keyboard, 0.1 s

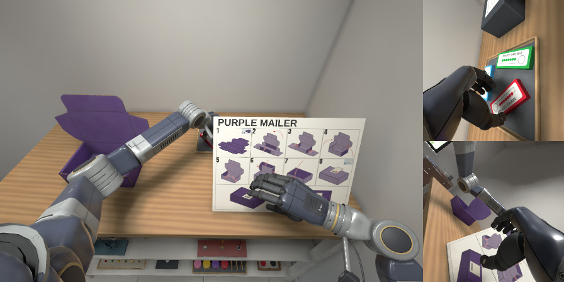R 128 432 233, -56 66 50, -68 -71 17, 60, tips 15 10 124, 21 85 126, 4 85 125, -12 86 121, -27 87 109. L 1 527 586, -18 93 33, -81 5 -58, 53, tips 15 -13 124, 21 -81 125, 4 -81 125, -12 -82 122, -28 -83 109. Base. Head 12 44. Camera 575, 0 70 72, 100 0 0

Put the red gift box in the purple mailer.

R> x1 L> f7 x2 index 0 1 0 middle 0 1 0
